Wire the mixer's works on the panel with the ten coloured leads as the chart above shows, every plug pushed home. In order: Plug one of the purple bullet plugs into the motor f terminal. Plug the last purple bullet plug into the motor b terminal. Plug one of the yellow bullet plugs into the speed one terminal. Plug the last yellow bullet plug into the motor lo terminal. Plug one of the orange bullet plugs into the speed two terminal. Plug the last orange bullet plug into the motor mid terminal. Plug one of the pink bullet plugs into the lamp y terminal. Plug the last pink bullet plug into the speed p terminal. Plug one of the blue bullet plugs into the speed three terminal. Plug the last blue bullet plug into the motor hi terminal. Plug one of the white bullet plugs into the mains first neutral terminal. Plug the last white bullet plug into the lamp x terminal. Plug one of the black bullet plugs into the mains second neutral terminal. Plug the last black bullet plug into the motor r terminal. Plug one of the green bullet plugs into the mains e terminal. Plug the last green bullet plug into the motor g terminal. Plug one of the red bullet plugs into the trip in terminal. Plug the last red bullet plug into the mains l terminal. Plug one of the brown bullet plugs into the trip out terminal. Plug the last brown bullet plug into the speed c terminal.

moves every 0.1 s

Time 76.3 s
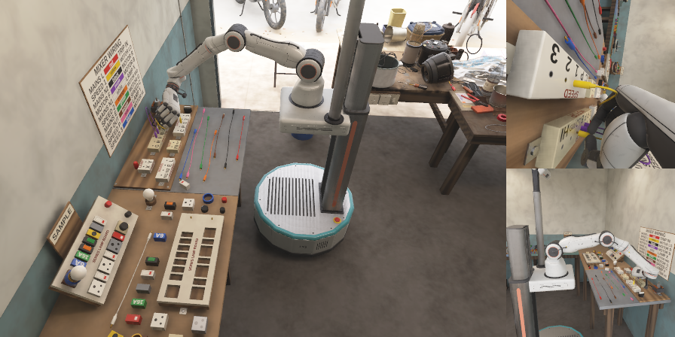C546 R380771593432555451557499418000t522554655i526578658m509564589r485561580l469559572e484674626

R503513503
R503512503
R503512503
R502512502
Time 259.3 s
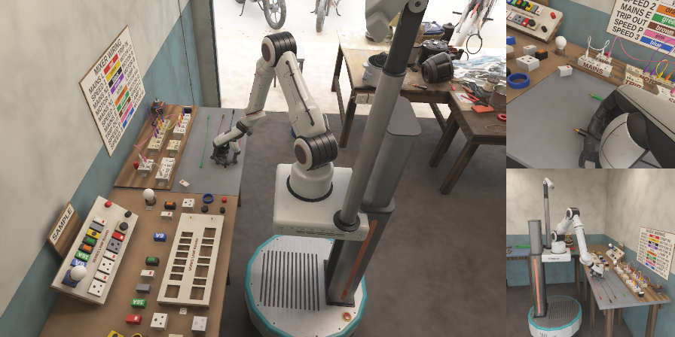C546 R469788539498596470400499504000t525551654i526578657m509562605r486558594l470556585e524637520

Rt500501499i500498499m500499499r500500499l500500499
R501502499t500502499i500497498m500500496r500500496l501500496
R501500499t500504499m500499495
R501498499m500500495r500500496l501501496
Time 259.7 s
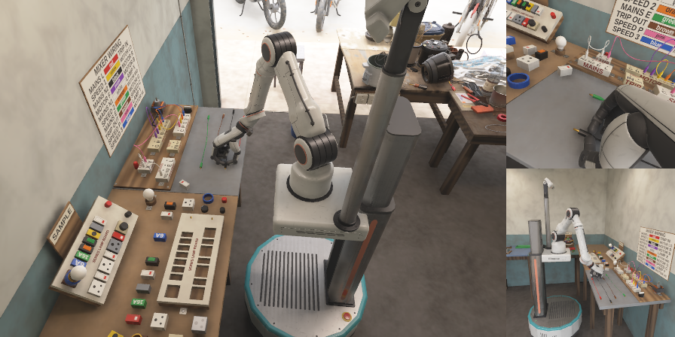C546 R469788538498595470400499504000t525551654i526578656m509562602r486558590l470556582e524637520

R501496499i501497499m500500496r500501496l500501497
R501493499m500500496r500501496l500501497
R500490499m500500496r499501496l500501497
R500487499m500501497r499501497
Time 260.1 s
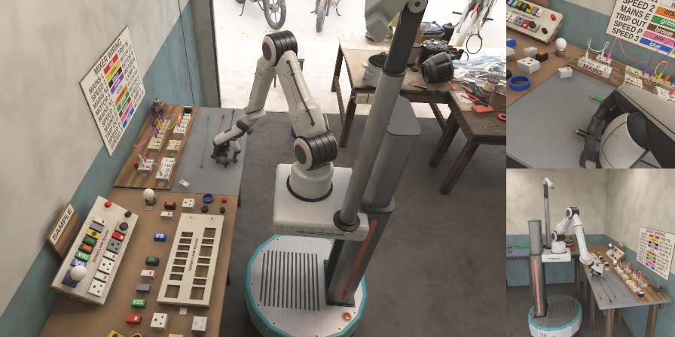C546 R469786538498595470400499504000t524552654i527577656m510562596r486558586l470557578e524635519

R500485499
R500484499l500500499
R501488499
R501494500
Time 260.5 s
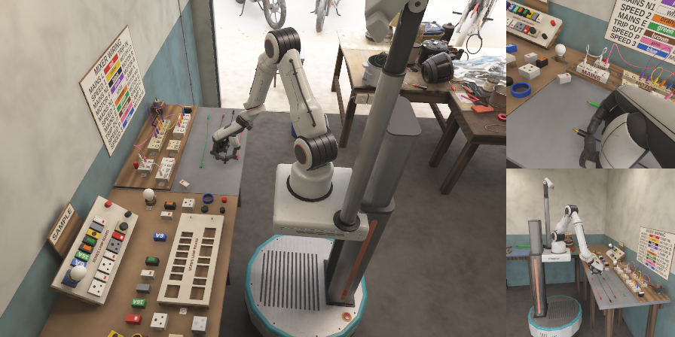C546 R469780538498596471400499504000t524552654i527577656m510563595r486559584l469558576e526631515

hold
hold
R500500499
hold
hold
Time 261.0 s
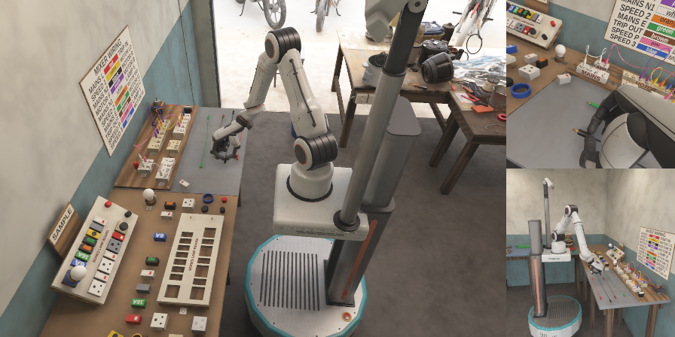C546 R469780538498595470400499504000t524552654i527577656m510563595r486559584l469558576e526631515

R501497499
R500488496t501505498i500496498m500500499r500501499
R500478491501499500500t501506497i500494497m500500497r500501498l501501498
R499466478502497500500t502507497i501493497m500501496r500501497l501501497
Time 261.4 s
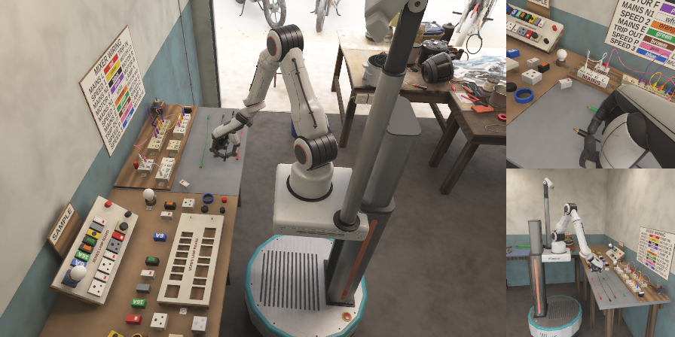C546 R469773536498596471400499504000t524552654i526577656m510563593r486560583l469558575e528627512

R499459464502494500500t502509496i502492496r500501497
R499459454504489500500t502510495i502491495m500501498r500501497l500501498
R498462448507485500500t502512494i502489494m500500498
R497465444509481501500t502513494i502488493
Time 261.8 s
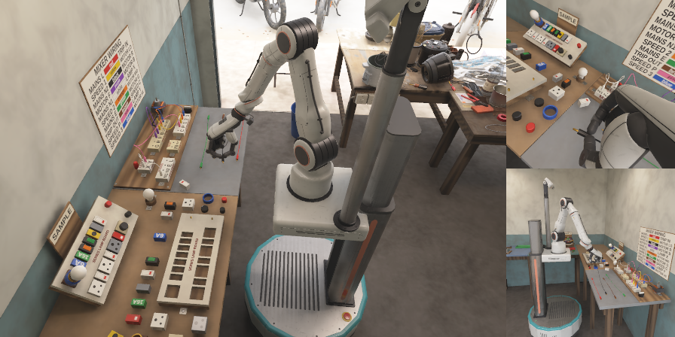C546 R468756516502598481401500486000t525552654i527577657m510564590r486560580l469559573e534614490

R498467444510477502500t502515493i502487492
R499472449512475504500
R499477457513473506500t502516492i503486492
R499483466512472507500
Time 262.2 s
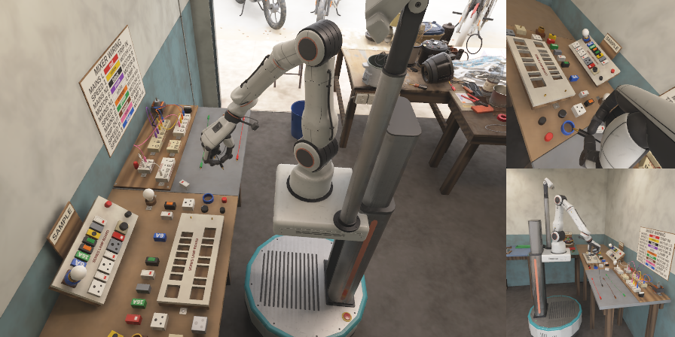C546 R467744496499600503414501450000t525553654i528577657m510564589r486560580l469559573e546607469

R498488476511472508500
R497493485510472510500
R497496491509472512500
R495499498508473513500
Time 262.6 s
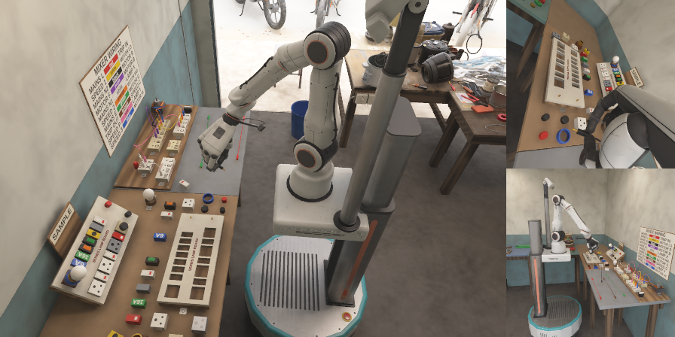C546 R465742491483597515438501422000t525553654i530577657m510564589r486560580l469559573e551607464

R492501504507473514500
R489504509506473514500
R486507514505474515500
R482509520503474515500
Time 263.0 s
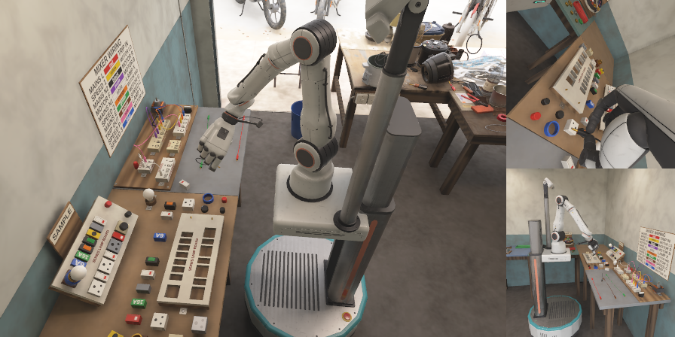C546 R458743495453588511479501402000t525553654i530577657m510564589r486560580l469559573e543608471

R477511524502473515500
R472513528501475515500t503515493i500485491r499501499
R468514530499477515500
R466515530498478513500
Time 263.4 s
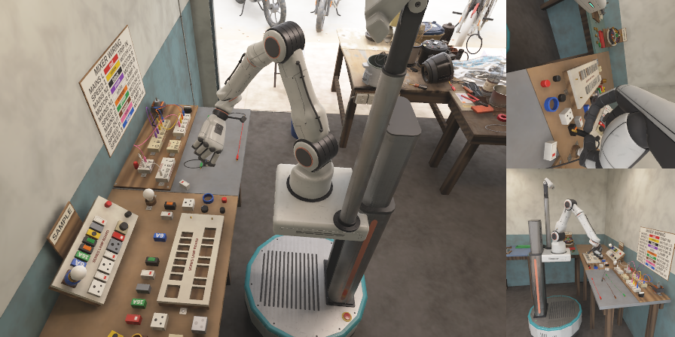C546 R444748506435575489518501402000t525553655i536576657m510564589r485561579l469560572e525618492

R464515531498480512500t503515492i494485490
R462515529498483511500
R460515526498486509500t505515491
R456515524498487508500
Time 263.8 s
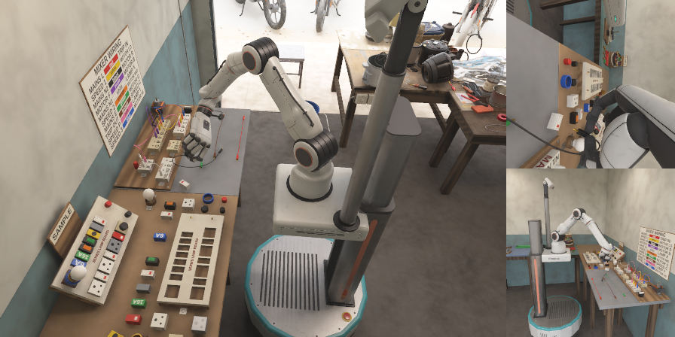C546 R427754518431564467543501410000t523553655i532575657m510564589r485561579l469560572e508637510

R450515519498491506500t506516491
R445516512499495504500
R446517502500498503500
R454517494
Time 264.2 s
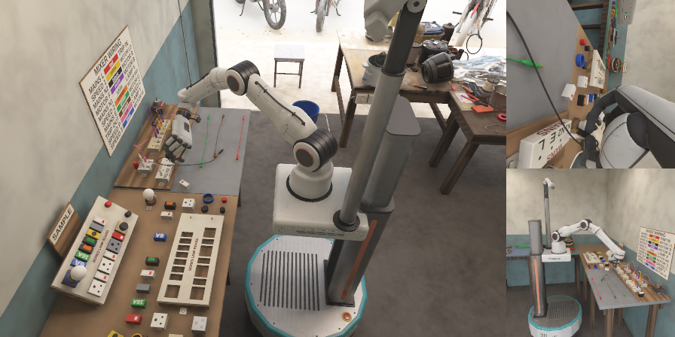C546 R404762521432560459552501415000t524553655i532575657m510564589r485561579l469560572e493661516

R469516492t507516491
R483515493
R493509497
hold
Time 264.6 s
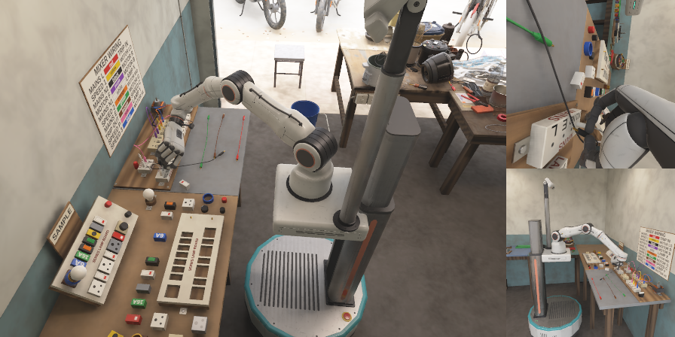C546 R397768520431560460551501414000t524553655i532576657m510564589r485561579l469560572e488670516

Rt508515492i497486492
Rt505511494i496491494l500500499
Rt503508496i495494496
hold
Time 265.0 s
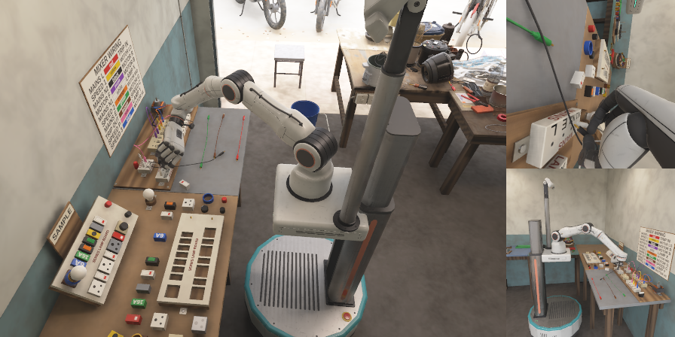C546 R397768520430560461550502414000t527552655i527576657m510564589r485561579l468560572e489669515

R499500497i500494497l501500500
R496502492i501495498
R494503490
R495503492
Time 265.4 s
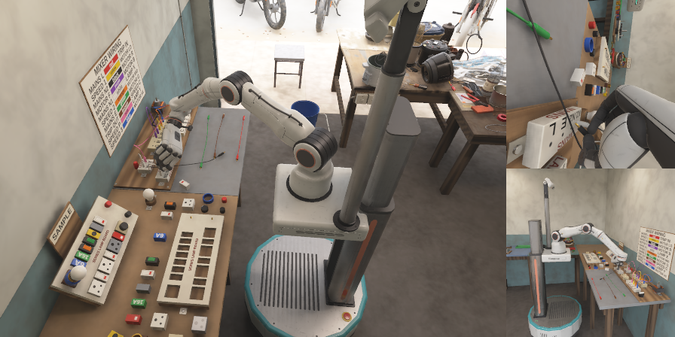C546 R395769517430560460550502414000t527552655i526577657m510564589r485561579l468560572e488670514

R498502495t498508496i501492496
R498503495t499509495i502491495
R498504496t499511495i502490495
R499504499t500513494i502489494
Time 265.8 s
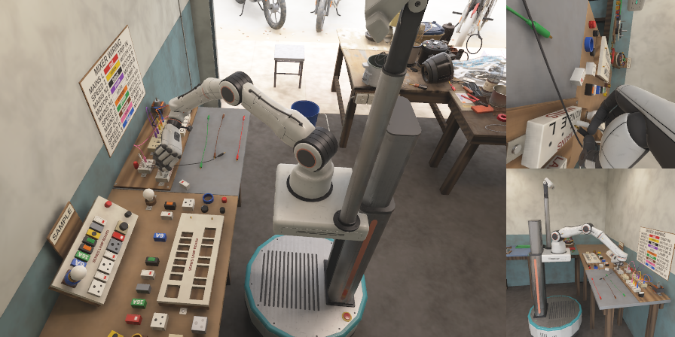C546 R395769517430560460551502414000t526552655i526576656m510564589r485561579l468560572e487670514

R500504500t501515493i503487493
R501503500t501516492i503486492
R502501500i502485492
R503499501499501501500i500485491
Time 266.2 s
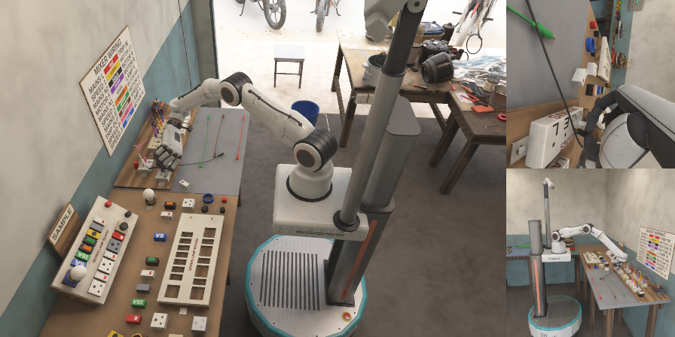C546 R395770517430560460551502414000t525552655i532576657m510564589r485561579l468560572e487671515

R505498502t501515493i497487492
R505498502498500501500t502511495i494493496
R505498502497500501500t504508496i501493496
R505499502497500501500t503508496
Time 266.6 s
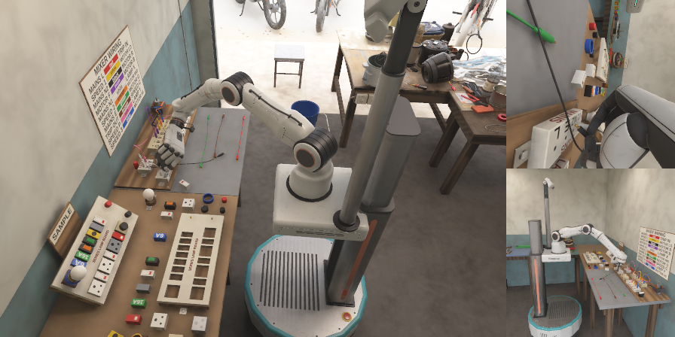C546 R397769518429557459550499413000t523552655i526575657m510564589r485561579l468560572e488672516

R505498502497500501500t502508496
R505499501497500500500t501508496
R504499501
hold
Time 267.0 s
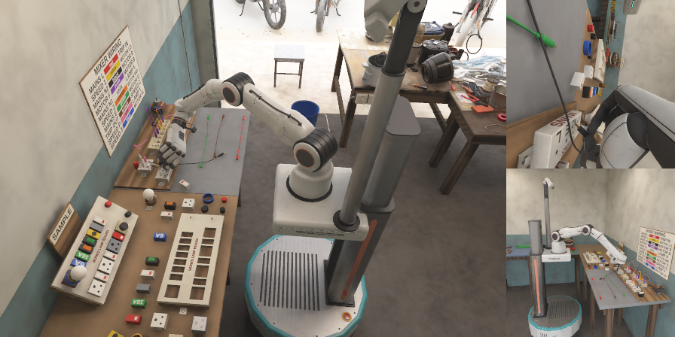C546 R398769519429556457550496413000t523552655i526575657m510564589r485561579l468560572e489673517

hold
Rt500507496
hold
R501500499
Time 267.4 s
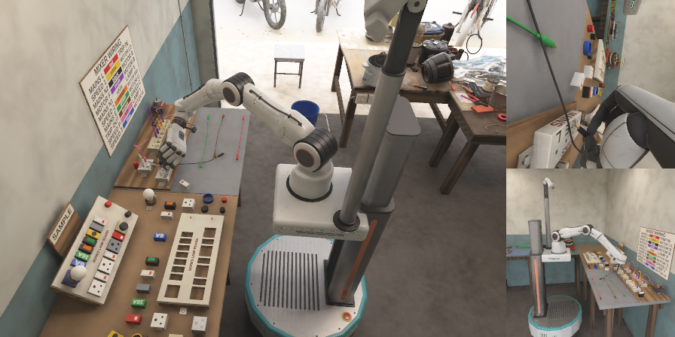C546 R399769519429556457550496413000t523552655i526575657m510564589r485561579l468560572e489673517

hold
R501501499
R501500500
hold
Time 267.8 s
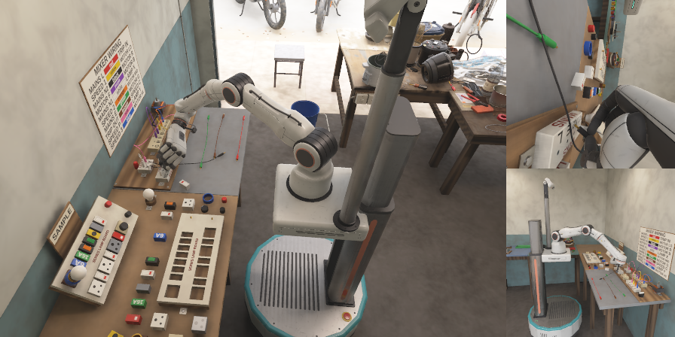C546 R399770519429556457550496413000t523552655i526575657m510564589r485561579l468560572e489673517

hold
hold
R497494499501498500500
R493491498502496500500
R491495498505495499500
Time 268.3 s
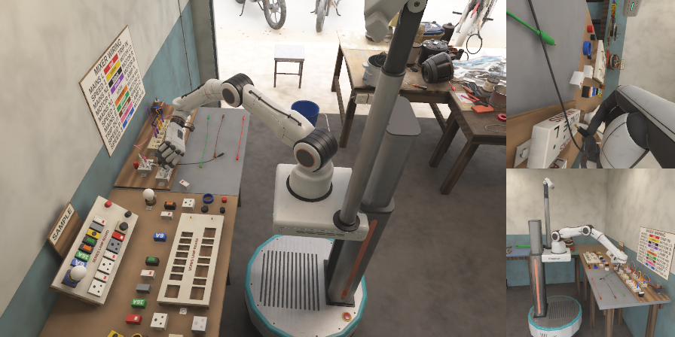C546 R397768519430556456552497415000t523552655i526575657m510564589r485561579l468560572e488674517

R491502498506494499500t500508496i502492495
R494502499504496500500i502493496
Ri501493496
hold
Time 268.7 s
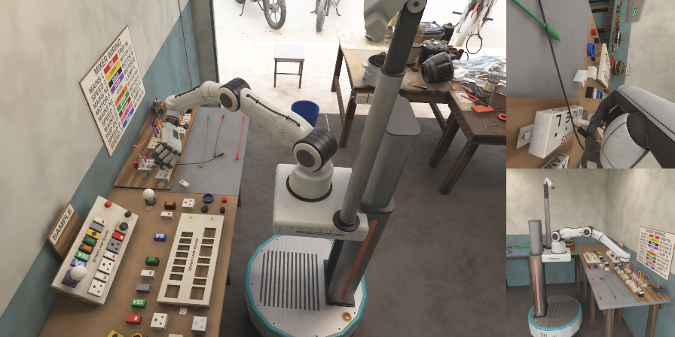C546 R394769519434560455557502418000t522552655i527575656m510564589r485561579l468560572e486677515

hold
hold
hold
hold
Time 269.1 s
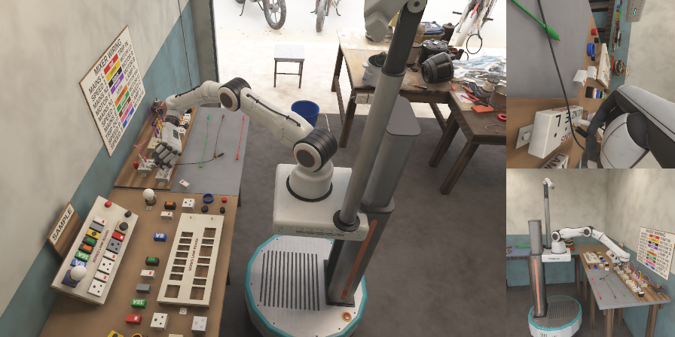C546 R395769519433560455557502418000t521554654i527573655m510564589r485561579l468560572e486677515

hold
R500499496
R500499493
R500500493
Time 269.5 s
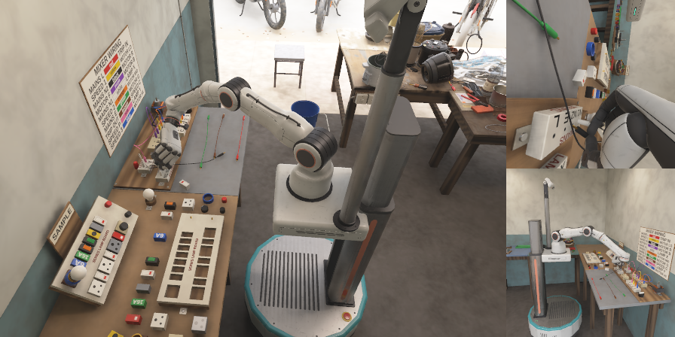C546 R394769518433559455557502418000t521554654i527573655m510564589r485561579l468560572e486676515

R500501495
R500501496t504507497
R499501496t504508497
R500501497t503510496i501494497
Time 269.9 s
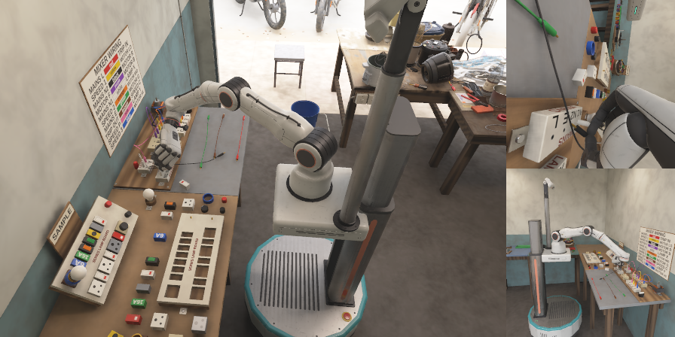C546 R394769516433559455557502418000t523554655i527572655m510564589r485561579l468560572e485676514

R500502499t502511495i501492496
R501502500t503513494i502491495
R501502500t503514493i502489494
R502500500t503516492i503488493
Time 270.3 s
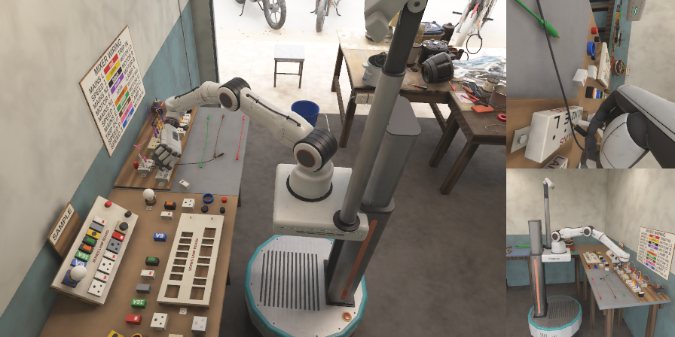C546 R394770517434560455557501418000t523554655i527573655m510564589r485561579l468560572e485677515

R503499500
R504498501500500501500t503514493i502489494
R505498502t502510495i501492496
R505498502500500502500t502508496i501494497
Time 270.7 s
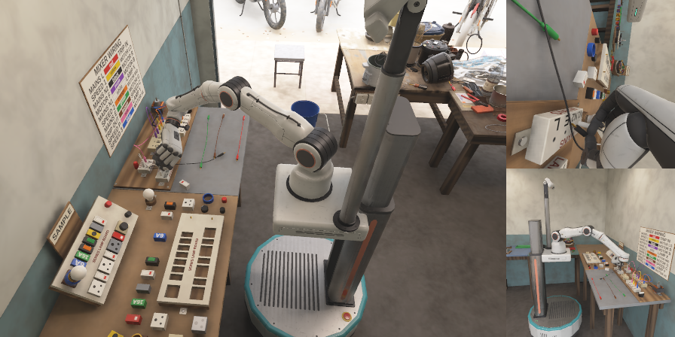C546 R395769517433559455557502418000t523555655i527573656m510564589r485561579l468560572e486675515

R505498501
R505497501500500502500
R505497502499500502500i501494497
R505498502499500502500
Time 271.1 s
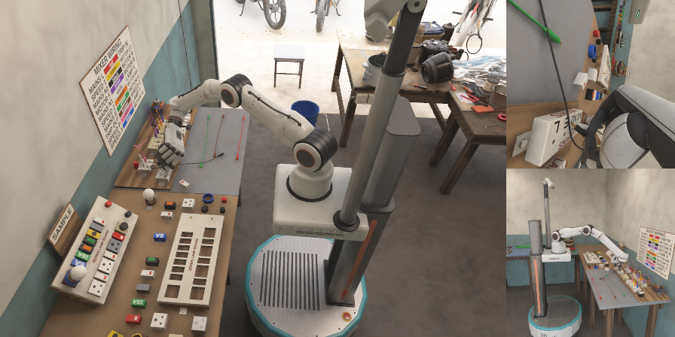C546 R397768518431557455557503418000t523555655i527573656m510564589r485561579l468560572e487674516

R505500501
R504499501
R504499501501500501500
hold
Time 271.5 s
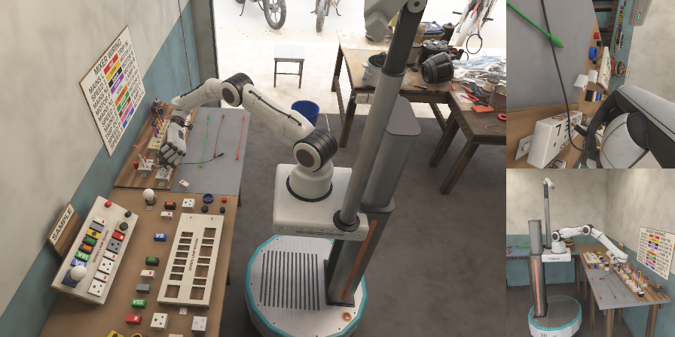C546 R399769519430556455557504418000t524555655i527573656m510564589r485561579l468560572e488673516

hold
R501498499
hold
R502497499
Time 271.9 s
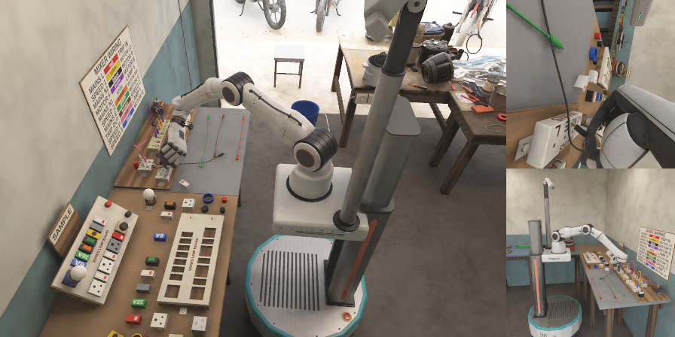C546 R399768519430556455557505418000t524555655i527573656m510564589r485561579l468560572e488672516

R505490499
R511481499
R528477498i501493496
R544479497500501499500
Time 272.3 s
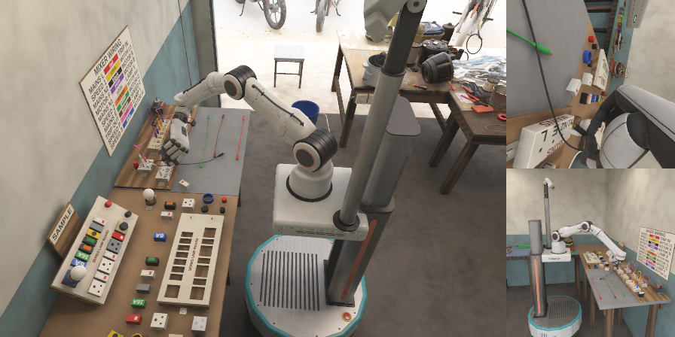C546 R405762519430556455557505418000t524555655i527573656m510564589r485561579l468560572e492663516

R547487496502507496500
R543495495503514492500t502510495i502492495
R538499495504520488500t502511495i502490495
R533500496504523486500t502513494i502489494
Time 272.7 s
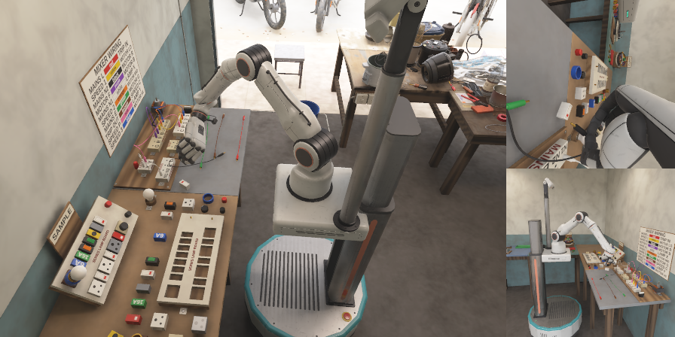C546 R422760518428562468543504410000t524555655i527573656m510564589r485561579l468560572e504642512

R529501496504525485500t502514493i502488493
R524502497503526484500t503516491i503486491
R522503497501526484500
R520504498499526484500
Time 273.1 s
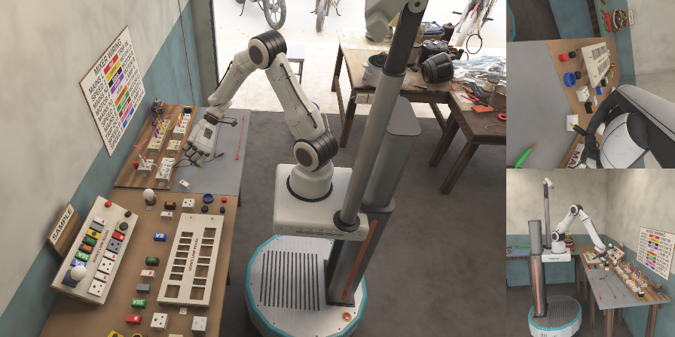C546 R435762519440580502500503400000t524556655i527573656m510564589r485561579l468560572e514628502

R519505499497526485500
R517505499496525485500
R516506499495525485500
R516508500494526486500
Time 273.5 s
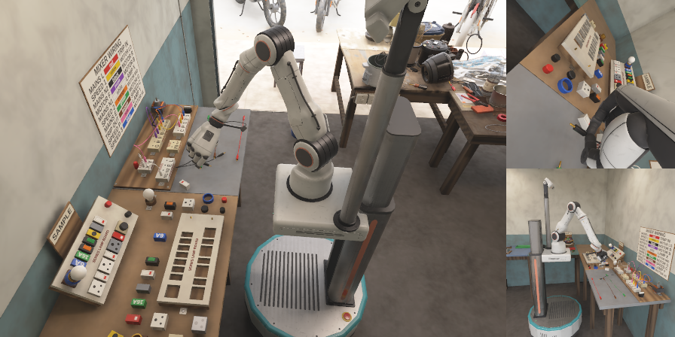C546 R444766519464592516461501408000t524556655i527573656m510564589r485561579l468560572e518622497

R516512501493526488500
R517518502491525488500
R516526501493519491500
R511535500497509496500
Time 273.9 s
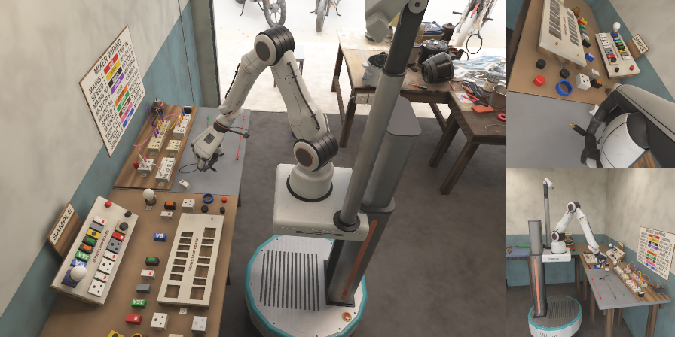C546 R451773520485598514433500426000t524556655i527573656m510564589r485561579l468560572e518624499

R506535500
R503526500
R501514500
hold
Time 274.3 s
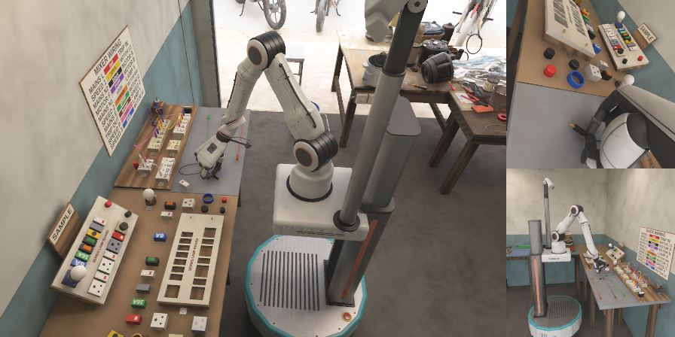C546 R454787520488598513430501429000t524556655i527573656m510564589r485561579l468560572e512630505

Rt502512494i502489494
R501499499t501508496i501493496
hold
hold
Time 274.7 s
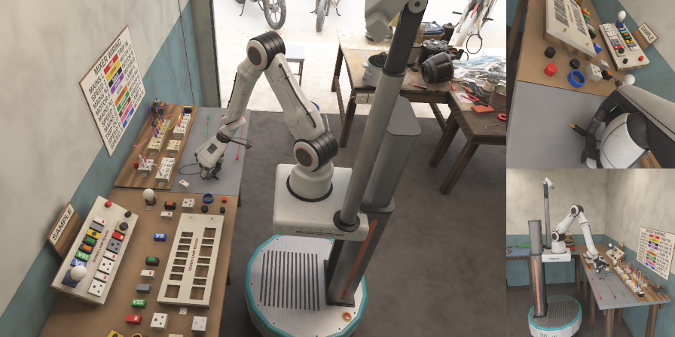C546 R454787520487598514430501429000t524556655i527573656m510564589r485561579l468560572e512631505

Rt502508496
Rt502507496i501494496l500500501
Rt501502497i500500498m500498504r501498503l501499502
Rt501494499i499510499m499499506r501497509l502497508
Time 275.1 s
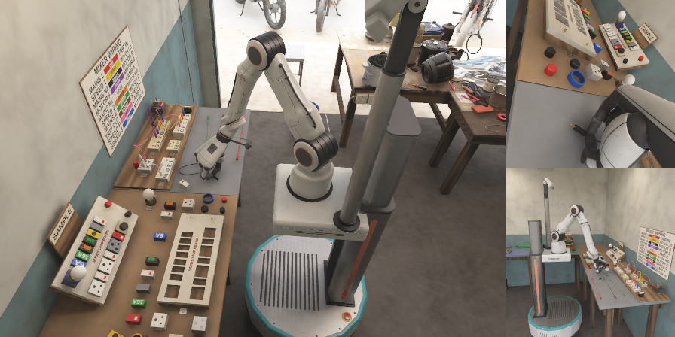C546 R454787520487598514430501429000t524556655i527573656m510564589r485561579l468560572e512631505

Rt501490500i498514501m499500510r501495510l501497507
Ri498514502m499499508r500498511
Ri499507501m500500504l500500502
Rm500500503r500500503l501500502
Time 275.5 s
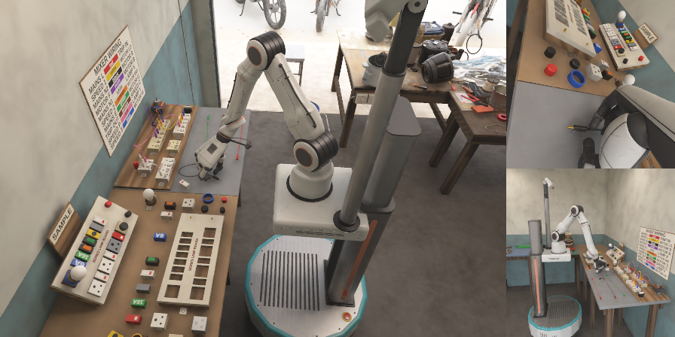C546 R454787520487598514430501429007t525546655i525588657m509562600r486557592l469556580e512631505

Rm500500503r500500501l501500502
Rm500500503r500500501l500500502
Rm500500503l500500503
R501497500m500500503
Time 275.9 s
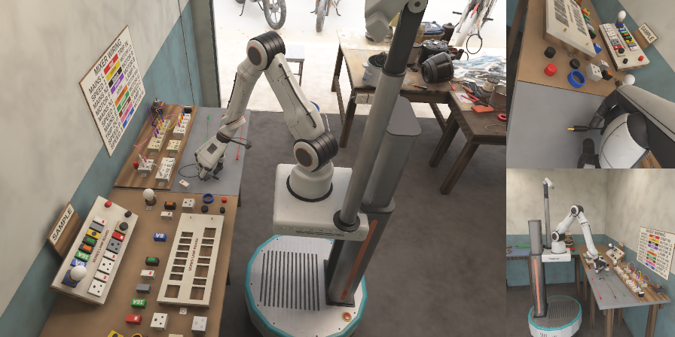C546 R454787520487598514430501429008t525545655i525588657m509562603r486557594l469556582e512631505

R500489501m500500503
R499482502498500499500l501499501
R498481504493500494500
R497484506488500488500
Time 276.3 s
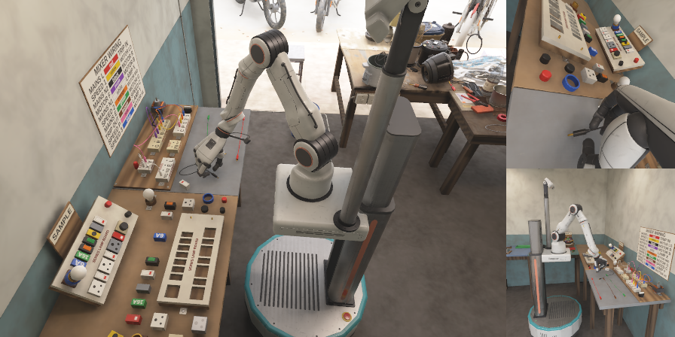C546 R453781521491599509430500429008t525545655i525588657m509561605r486557594l470556584e514628503

R496487508485500484500
R496491509483500482500
R497492510484500484500
R498493510488500487500
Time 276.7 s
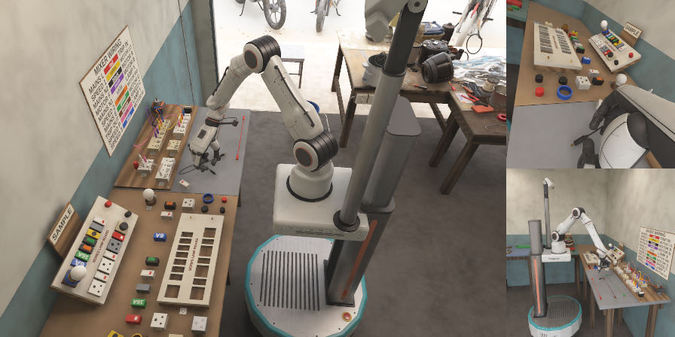C546 R453776523512599489430500429008t525545655i525588657m509562605r486557594l470555584e509637510

R499495507493500492500
hold
hold
hold
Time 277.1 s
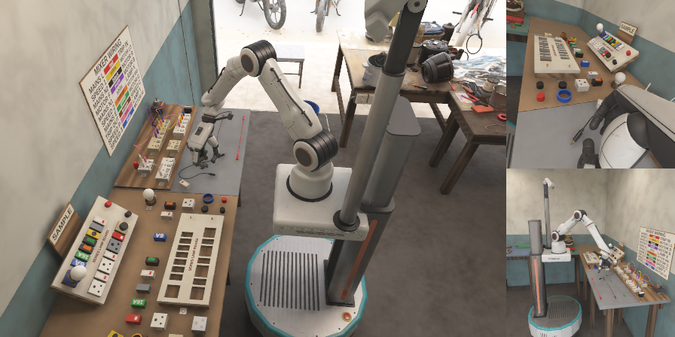C546 R453775525521596480430501429008t525545655i525588657m509562605r486557594l470555584e506641512

hold
hold
hold
hold
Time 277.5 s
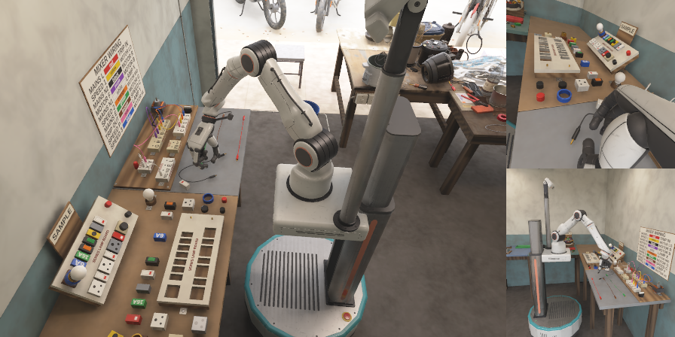C546 R453775525521596480430501429008t525545655i525588657m509562605r486557594l470555584e507641512

hold
hold
hold
hold
